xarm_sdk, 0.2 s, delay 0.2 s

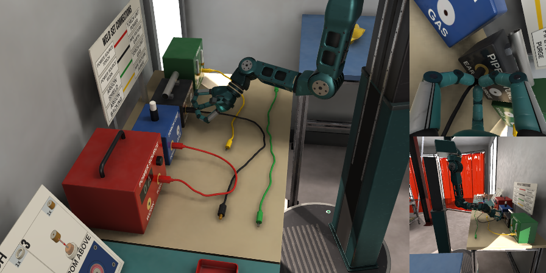R 496 -171 55, 84 -26 -47, -3 -89 45, 11, tips 0 -16 134, 9 5 134, -12 7 132. Base. Camera 543 1099 943, -5 -78 -62, -99 10 -5
arm.set_servo_cartesian([496.1, -171.3, 55.4, 136.4, -49.7, 34.1])
arm.set_gripper_position(61)
arm.move_thumb(0.0, -16.0, 134.4)
arm.move_index(9.4, 5.4, 133.5)
arm.move_middle(-12.1, 7.0, 132.2)
base.move(0.0, 0.0, 0.0)

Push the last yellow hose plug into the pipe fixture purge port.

arm.set_servo_cartesian([474.2, -159.6, 78.7, 151.4, -49.1, 21.4])
arm.set_gripper_position(187)
arm.move_thumb(0.0, -25.3, 135.8)
arm.move_index(21.3, 12.0, 135.7)
arm.move_middle(-21.0, 12.5, 135.2)
base.move(-0.1, 0.0, 0.0)
